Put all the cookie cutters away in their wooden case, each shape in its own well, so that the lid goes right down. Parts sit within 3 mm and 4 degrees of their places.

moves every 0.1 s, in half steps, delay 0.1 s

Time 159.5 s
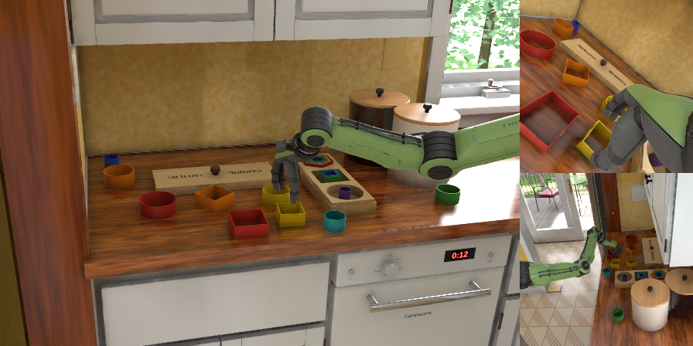C523 R520654587500600500462500593062t515508624i524585626m506585626r490541566e602622569

hold
hold
R507506509500508500500t500496500i500504500m500504500
R512514521500514500500t500492500i500509500m500509500
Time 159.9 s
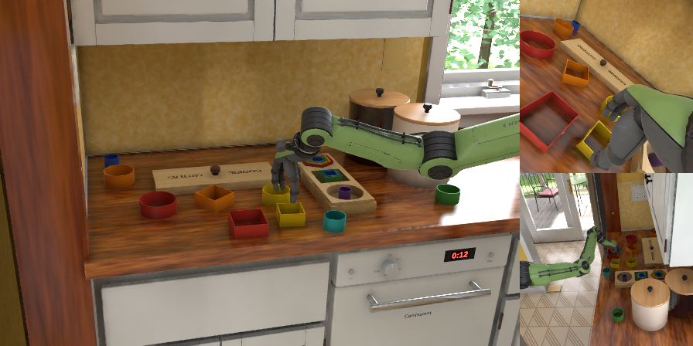C523 R520654587500600500463500593063t515508624i524585626m506586626r490540566e602622569

R517518526500518500500
R517520524500518500500
R512530515
R505538506
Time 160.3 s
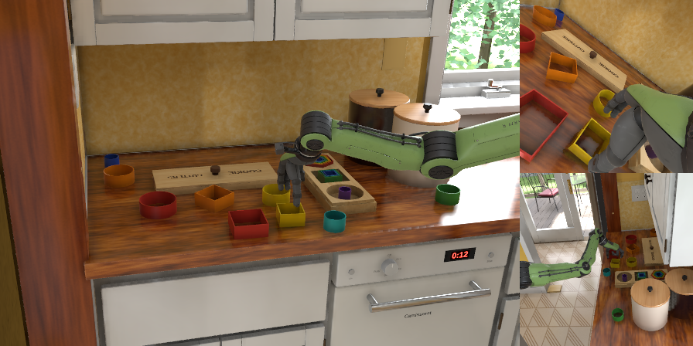C523 R523658591500600500474500597079t515500624i524594626m506594626r490540566e603622570

R502538500
R500532500500498500500
R500524498
R500516498
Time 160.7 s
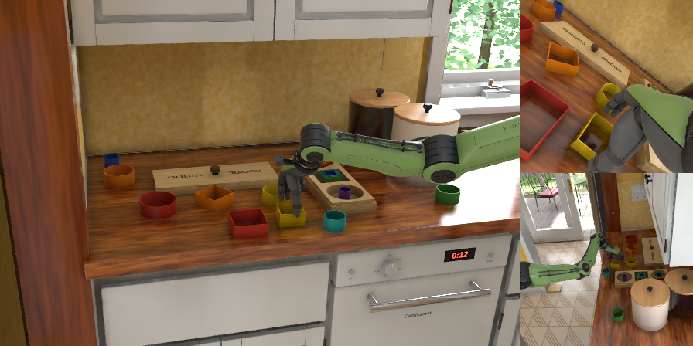C523 R523666592500600500474500597079t515500624i524594626m506594626r490541566e604625570

hold
R500502500
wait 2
Rt500505500i500496500m500496500
hold
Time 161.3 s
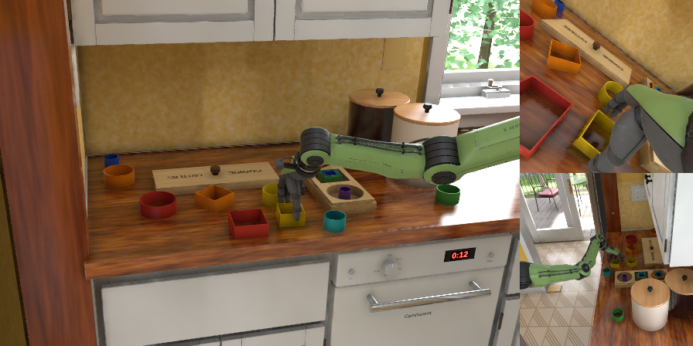C523 R523667592500600500474500596079t515500624i524594626m506594626r490540566e604625569

Rt500505500i500496500m500495500
Rt500505500i500496500m500495500
Rt500505500i500496500m500495500
Rt500505500i500496500m500495500
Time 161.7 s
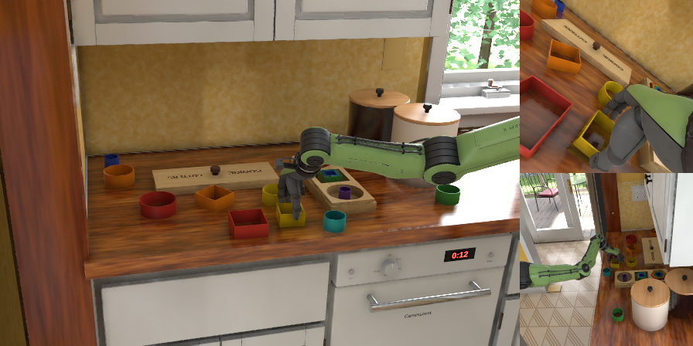C523 R523667592500600500474500596068t515506624i524589626m506588626r490540566e604625569

Rt500504500i500495500m500495500
Rt501500500i499500500m500495500
Rm500499500
Rt500506500i500498500m500499499
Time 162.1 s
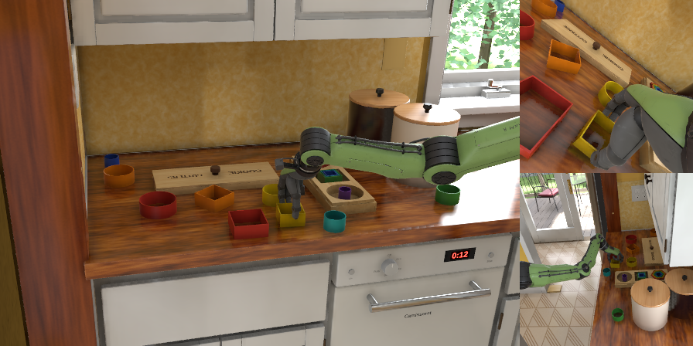C523 R523667592500600500474500596061t515509624i524585626m506583626r490541566e604625569

Rt500511500i500495500m500497499r500500498
Rt500513499i500494500m500495499r500500497
R500494500m500494499r500500497
R502484500i500493500m500493499r500500497
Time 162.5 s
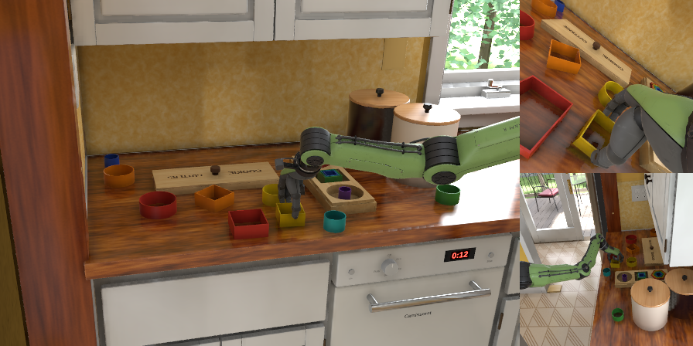C523 R523667592500600500474500596059t515511624i524585626m506583625r490541564e604625569

R500470500500502500500r500500497
R500458500r500500497
R497454494500498500500
R493456487500490500500t500512499r500501497
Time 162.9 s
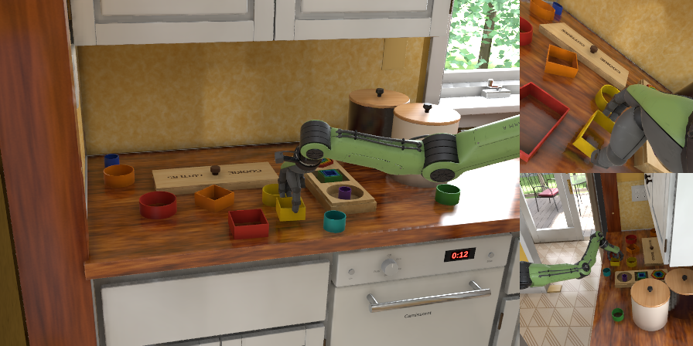C523 R523662592500600500475500597058t515510624i524585626m507583625r490541560e603624570

R484468480500482500500
R473478469500474500500
R466490461500468500500t501512499r500501499
R463496457500466500500
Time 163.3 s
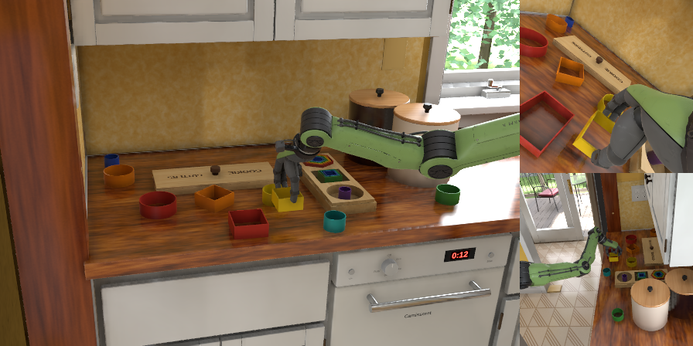C523 R520655588500600500464500593058t514510624i524584626m507583625r490542557e602622569

R461498456500466500500
R461498454500466502500
R463500457500468502500
R470500467500476500500
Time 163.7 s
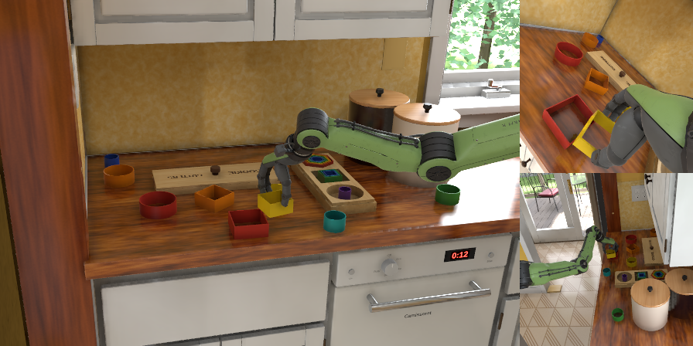C523 R512654579500600500442500582058t515510624i524584626m507583625r490542556e599621564

R480498478500484500500
hold
hold
hold
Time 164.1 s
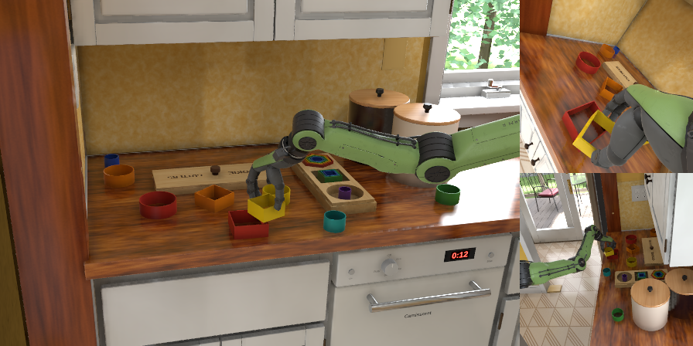C523 R507654574500600500432500574058t515510624i524584626m507583625r490542556e598620561

B499500496
B498500484
B495500466
R503500506t502512499r500501499 B493500449
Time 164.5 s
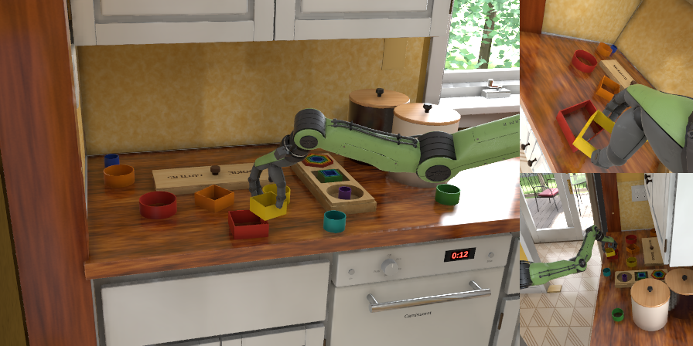C523 R510654579500600500434500575058t515510624i524584626m507583625r490542556e599620562

B491501437
R503498506 B491501431
B490501429
B491501434
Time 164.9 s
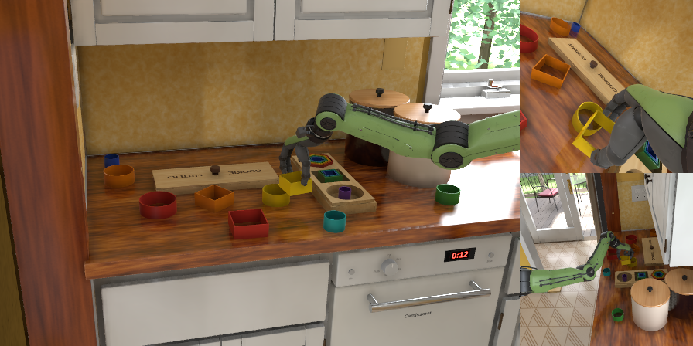C523 R530654616500600500449500586058t516510624i524585626m507583625r490543556e612620581

B492500442
B494500456
R498500496 B495500472
R497500494
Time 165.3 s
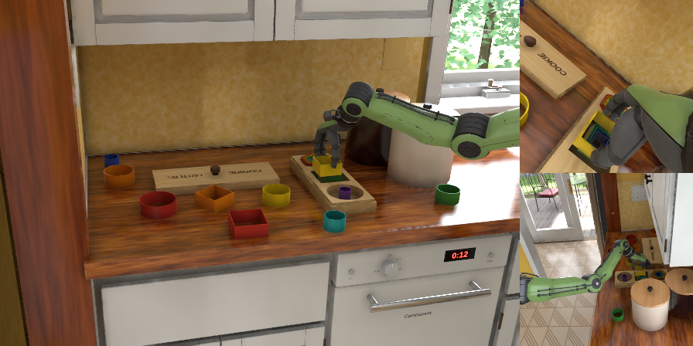C523 R551654643500600500463500593058t516510624i524585626m507583625r490543556e629620597

R497500492
hold
hold
hold
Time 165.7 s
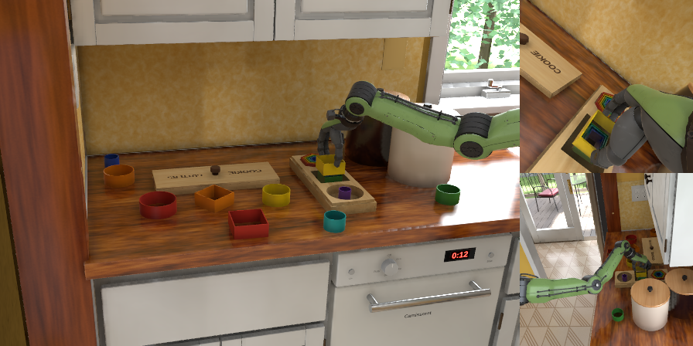C523 R552654643500600500463500593058t516510624i524585626m507583625r490543556e631620598

hold
hold
hold
R500504502502498498500
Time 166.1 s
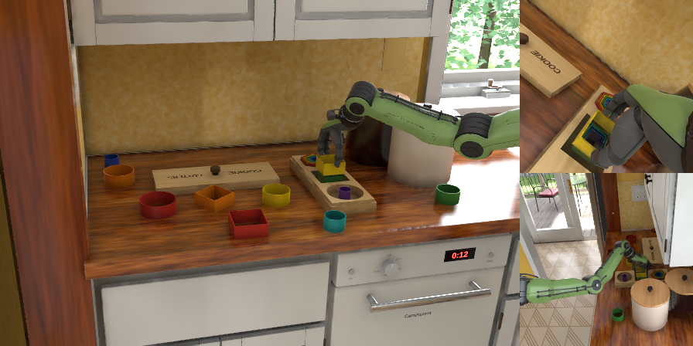C523 R552654643500600500463500593058t516510624i524585626m507583625r490543556e631621598

R502508504502496498500
R502518504502496498500
R500524502
R500526500
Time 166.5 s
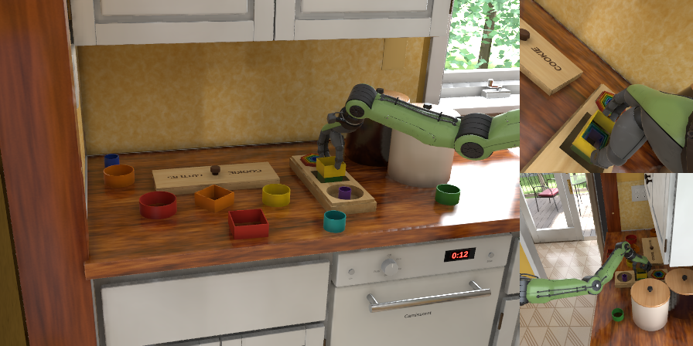C523 R552657644501600501461500592058t516510624i524585626m507583625r490543556e632621598

R500524498
R500524498500500502500
R500522500
R500516500
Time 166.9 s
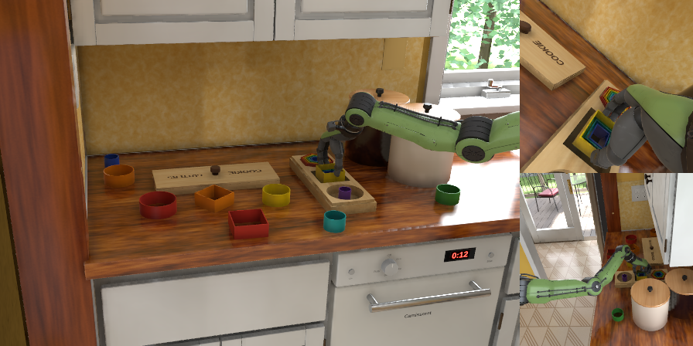C523 R552662644501600501461499592058t516510624i524585626m507583625r490543556e632623598

R500510500
R500506498
hold
hold
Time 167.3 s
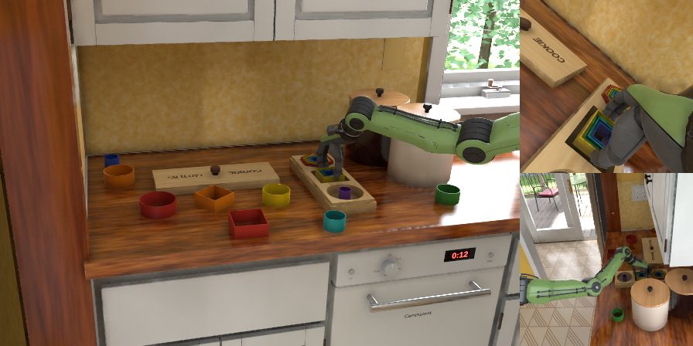C523 R552664644500600501461499592058t516510624i524585626m507583625r490543556e633623597

Rt500512499i499494499m500495499
Rt500509500i499496500m500496500
Rt500503500i500499500m500499500
Rt500499500i500501500m500501500
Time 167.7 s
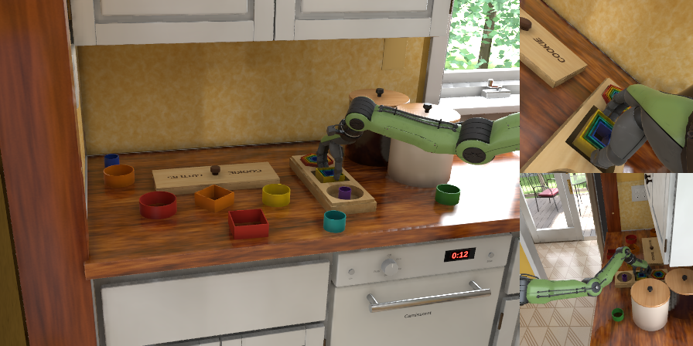C523 R552664644500600501461499592059t515510624i523585625m507583626r490543556e633623597

Rt500498500i500502500m500502500
Rt500497500i500503500m500503500
Rt500496500i500504500m500504500
Rt500496500i500502500m500504500r500499502
Rr500499505
